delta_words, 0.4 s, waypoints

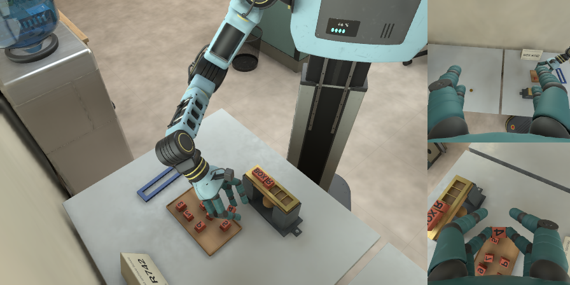R 11 724 413, 58 77 -27, -41 -1 -91, 32, tips 19 -24 131, 19 24 131, -19 18 132, -19 -18 132. L 384 328 329, -59 61 -53, -68 -1 74, 112, tips 19 66 131, 19 -66 131, -19 -66 131, -19 66 131. Base. Camera 882, -4 75 66, 100 6 0

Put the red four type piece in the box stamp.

R right 112 up 24 away 48 cw 23 tipright 1 close 1t500500500i500500500m500492498r500507498 L right 1 tipaway 0 B500500500
